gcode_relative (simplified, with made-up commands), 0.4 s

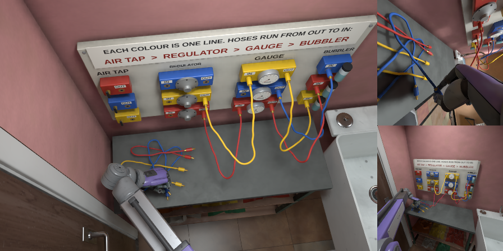R 604 149 91, -46 -23 -86, 43 -90 2, 0, tips 15 38 121, 16 61 122, 7 32 70, -8 29 64, -17 31 56. Base. Camera 327 128 1277, 38 -9 -92, -24 -97 0

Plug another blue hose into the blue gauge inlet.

G91 G1 X5.8 Y-17.4 Z45.7 A-5.4 B8.0 C12.6 S0.0
